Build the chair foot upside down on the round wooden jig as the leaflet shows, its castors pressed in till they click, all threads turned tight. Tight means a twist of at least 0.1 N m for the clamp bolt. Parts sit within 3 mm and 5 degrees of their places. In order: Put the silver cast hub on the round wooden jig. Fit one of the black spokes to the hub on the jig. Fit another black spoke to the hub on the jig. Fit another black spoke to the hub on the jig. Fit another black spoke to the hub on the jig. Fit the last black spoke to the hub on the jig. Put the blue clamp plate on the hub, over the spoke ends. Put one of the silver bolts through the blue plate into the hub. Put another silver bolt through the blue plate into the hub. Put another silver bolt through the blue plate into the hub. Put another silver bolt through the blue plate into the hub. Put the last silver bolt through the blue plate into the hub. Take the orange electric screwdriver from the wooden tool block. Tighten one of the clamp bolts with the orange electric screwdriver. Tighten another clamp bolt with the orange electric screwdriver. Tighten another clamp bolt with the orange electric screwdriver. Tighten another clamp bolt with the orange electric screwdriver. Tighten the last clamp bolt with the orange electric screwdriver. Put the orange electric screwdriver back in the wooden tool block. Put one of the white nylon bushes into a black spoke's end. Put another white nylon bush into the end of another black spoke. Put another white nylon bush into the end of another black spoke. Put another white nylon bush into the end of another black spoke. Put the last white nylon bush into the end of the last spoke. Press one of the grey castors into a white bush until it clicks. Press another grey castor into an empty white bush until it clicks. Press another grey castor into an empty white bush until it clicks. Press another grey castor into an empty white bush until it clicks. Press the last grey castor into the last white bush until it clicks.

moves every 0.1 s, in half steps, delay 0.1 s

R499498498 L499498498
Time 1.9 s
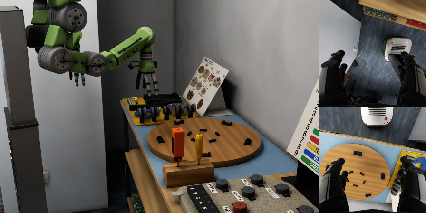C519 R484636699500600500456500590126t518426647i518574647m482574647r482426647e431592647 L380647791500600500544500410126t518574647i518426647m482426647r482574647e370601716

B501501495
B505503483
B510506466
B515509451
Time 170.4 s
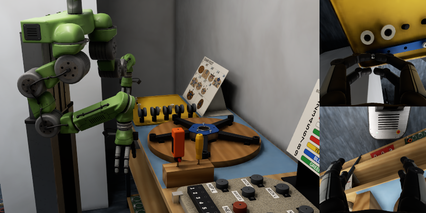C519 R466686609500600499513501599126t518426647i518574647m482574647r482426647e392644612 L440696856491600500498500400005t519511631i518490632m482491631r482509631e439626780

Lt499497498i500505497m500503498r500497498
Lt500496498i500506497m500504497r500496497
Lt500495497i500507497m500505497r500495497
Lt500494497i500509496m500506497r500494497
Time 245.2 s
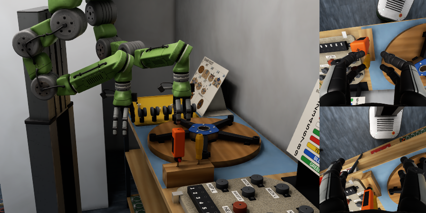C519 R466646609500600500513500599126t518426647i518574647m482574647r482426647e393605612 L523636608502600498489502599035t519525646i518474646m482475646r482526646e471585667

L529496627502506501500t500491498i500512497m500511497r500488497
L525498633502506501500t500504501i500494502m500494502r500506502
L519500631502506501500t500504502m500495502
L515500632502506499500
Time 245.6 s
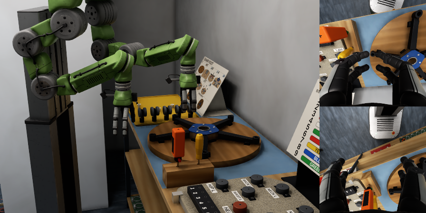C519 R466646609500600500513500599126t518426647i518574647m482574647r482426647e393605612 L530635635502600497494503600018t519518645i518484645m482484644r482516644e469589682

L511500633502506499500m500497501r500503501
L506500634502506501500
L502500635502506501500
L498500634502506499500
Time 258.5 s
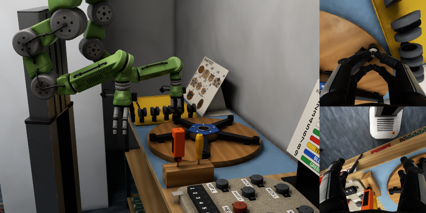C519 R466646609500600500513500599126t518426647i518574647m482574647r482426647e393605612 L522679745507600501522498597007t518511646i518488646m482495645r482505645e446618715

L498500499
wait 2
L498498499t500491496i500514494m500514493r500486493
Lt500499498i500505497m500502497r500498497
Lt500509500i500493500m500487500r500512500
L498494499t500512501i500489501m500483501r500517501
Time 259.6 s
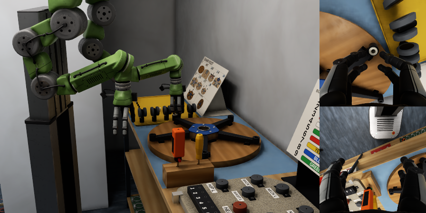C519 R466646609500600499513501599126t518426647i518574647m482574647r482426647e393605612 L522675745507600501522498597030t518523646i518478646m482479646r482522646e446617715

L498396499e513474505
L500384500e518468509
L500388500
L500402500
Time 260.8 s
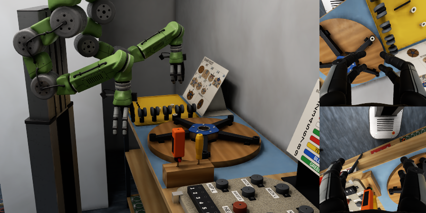C519 R466646609500600500513500599126t518426647i518574647m482574647r482426647e393605612 L522635745507600501522498597031t518524646i518477646m482478646r482523646e451599717

R498516499e500518500 L498516499e500518500
R498528499e500528500 L498530499e498526499
R498540499e498536499 L499540498e498534499
R500546500e498540499 L499542498e498540499
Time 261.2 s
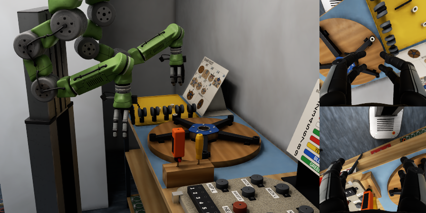C519 R466650609500600499513501599126t518426647i518574647m482574647r482426647e392610612 L522640745507600501522498597031t518524646i518477646m482478646r482523646e451605717

R500542500e500540500 L498540499e500542500
R499536498e500538500 L500538500e500540500
R498538499e500540500 L500538500e500540500
R498540499e500542500 L498538499e500540500
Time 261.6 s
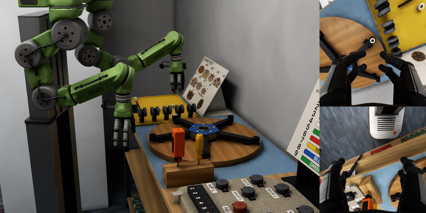C519 R466658609500600500513501599126t518426647i518574647m482574647r482426647e392617612 L522648745507600501522498597031t518524646i518477646m482478646r482523646e451612717

R498542499e500542500 L498540499e498542499
R498538499e500540500 L498538499e500540500
R498538499e500540500 L498538499e500540500
R500540500e500540500 L498540499e500540500
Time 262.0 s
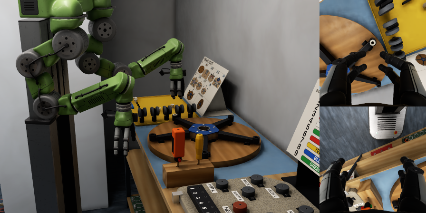C519 R466668609500600499513501599126t518426647i518574647m482574647r482426647e392628612 L522658745507600501522498597031t518524646i518477646m482478646r482523646e451623717

R498542499e500540500 L498540499e500542500
R498538499e500540500 L498538499e500540500
R498536499e500538500 L498536499e500538500
R500536500e500538500 L498536499e500538500
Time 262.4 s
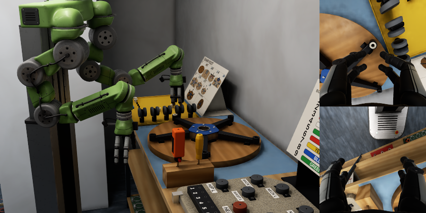C519 R466676609500600500513500599126t518426647i518574647m482574647r482426647e392635612 L522666745507600501522498597031t518524646i518477646m482478646r482523646e450629717

R498538499e500538500 L500538500e500538500
R498536499e500538500 L500536500e500536500
R498532499e500534500 L498530499e500534500
R500524500e502528499 L498522499e501530502
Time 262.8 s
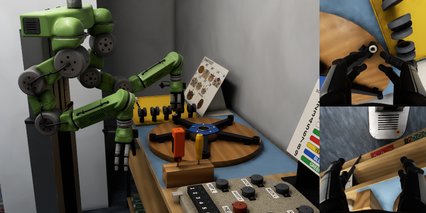C519 R466685609500600499513501599126t518426647i518574647m482574647r482426647e392645612 L522675745507600501522498597031t518524646i518477646m482478646r482523646e451639717

R498512499e502516499 L498512499e501518502
Le500504500
hold
hold
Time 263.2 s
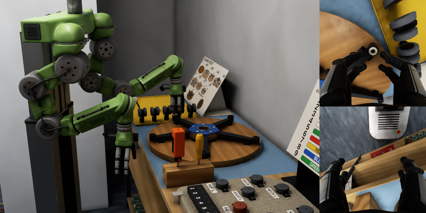C519 R466687609500600500513500599126t518426647i518574647m482574647r482426647e393647612 L522677745507600501522498597031t518524646i518477646m482478646r482523646e451641717

Re502502499 Le499502502
hold
hold
L499482510
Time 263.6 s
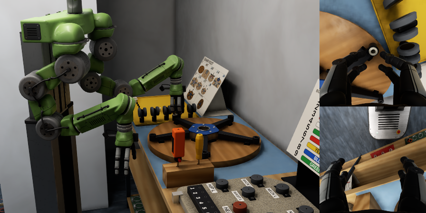C519 R466687609500600499513501599126t518426647i518574647m482574647r482426647e393647612 L522677745507600501522498597031t518524646i518477646m482478646r482523646e451641717

L500464525500502500500
L500458548500504500500
L498460570500506500500
R500500500 L494466594500508500500
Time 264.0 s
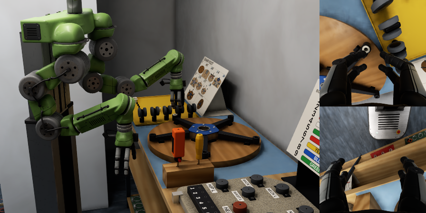C519 R466687609500600500513500599126t518426647i518574647m482574647r482426647e393647612 L522670753507600500524498597031t518524646i518477646m482478646r482523646e453637719

L485472612500510500500
L477480620500510500500
L468486622500510500500
L459494617500510500500
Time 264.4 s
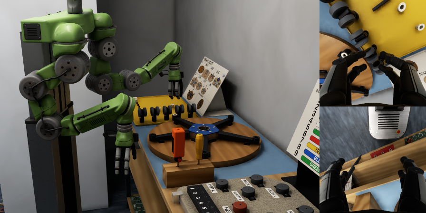C519 R466687609500600500513500599126t518426647i518574647m482574647r482426647e393647612 L519665777507600498531500595031t518524646i518477646m482478646r482523646e459632730

L449498615502508499500
L442502613502508499500
L434506609502508501500
L430508604502508501500
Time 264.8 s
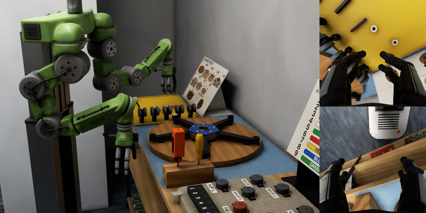C519 R466687609500600500513500599126t518426647i518574647m482574647r482426647e393647612 L507665805506600497538501592031t518524646i518477646m482478646r482523646e461629748

L425512598502508499500
L418516594502508499500
L413518589504508501500
L408522583504508501500
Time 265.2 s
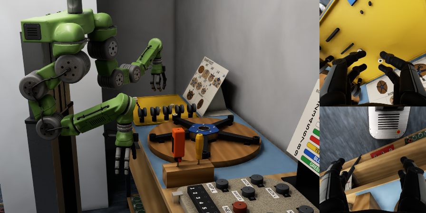C519 R466687609500600500513500599126t518426647i518574647m482574647r482426647e393647612 L492668824507600496543501590031t518524646i518477646m482478646r482523646e458630759

L406528577502508501500
L405534570502508501500
L407538563502508501500
L419544549
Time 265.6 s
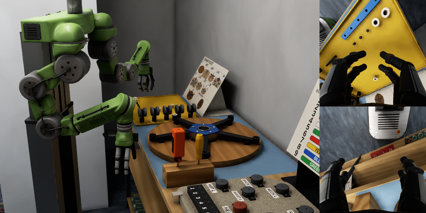C519 R466687609500600500513500599126t518426647i518574647m482574647r482426647e393647612 L473675841506600495549501587031t518524646i518477646m482478646r482523646e450631770

L435548535504504501500
L460548520
L481540509
L494524500
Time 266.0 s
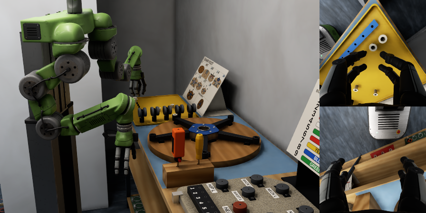C519 R466687609500600500513500599126t518426647i518574647m482574647r482426647e393647613 L461685848506600495551501586031t518524646i518477646m482478646r482523646e444632775

hold
hold
L501498498
hold
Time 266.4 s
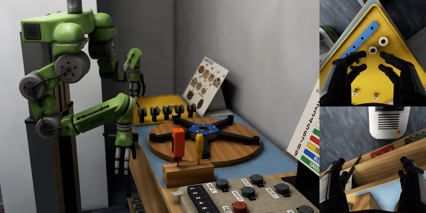C519 R466687609500600499513501599126t518426647i518574647m482574647r482426647e393647612 L461687848506600496551500586031t518524646i518477646m482478646r482523646e444634775

hold
hold
L501498496
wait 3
L498508499
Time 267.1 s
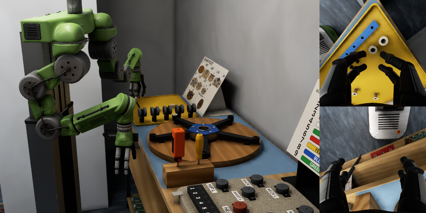C519 R466687609500600499513501599126t518426647i518574647m482574647r482426647e393647612 L461687848506600496551500586031t518524646i518477646m482478646r482523646e444634775

L498518499501502498500
L498518499
L499512498
L501506498500500500500
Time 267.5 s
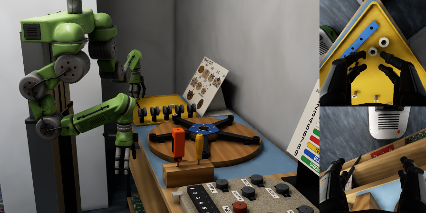C519 R466687609500600499513501599126t518426647i518574647m482574647r482426647e393647612 L461690848506600496551500586031t518524646i518477646m482478646r482523646e444635775

hold
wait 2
Lt500496500i500505500m500504500r500496500
L499500498
Lr500496500
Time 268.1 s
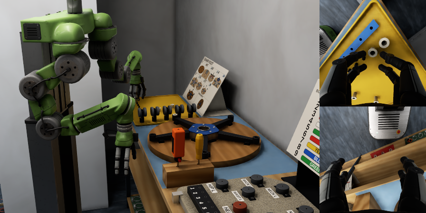C519 R466687609500600499513501599126t518426647i518574647m482574647r482426647e393647612 L461691848506600496551500586029t518523646i518477646m482478646r482522646e444635775

Lt500496500i500505500m500504500r500496500
Lm500504500r500496500
Lt500496500i500505500m500504500r500496500
Lt500501500i500499500m500504500r500496500
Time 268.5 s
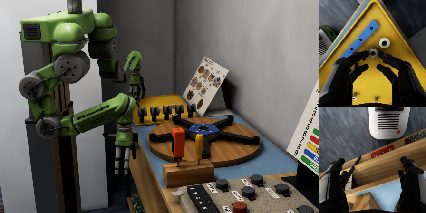C519 R466687609500600499513501599126t518426647i518574647m482574647r482426647e393647612 L461691848506600496551500586018t518517646i518483647m482484646r482516646e444635775

Li500500499m500504500r500496500
Lm500504500r500496500
Lm500504500r500496500
Lt500501500i500499500m500504500r500496500
